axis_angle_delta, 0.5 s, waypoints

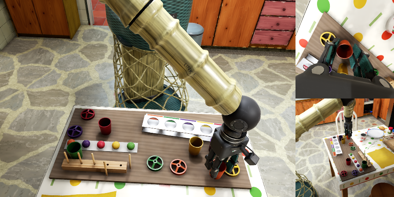R 814 -97 766, 0 0 -100, 0 -100 0, 42. Camera 1096 -445 1401, -68 26 -68, 35 94 2

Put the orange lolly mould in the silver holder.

position: -1.5 -0.7 4.1; rotation: -0.01 -0.02 1.00 10.1; gripper: 4.0
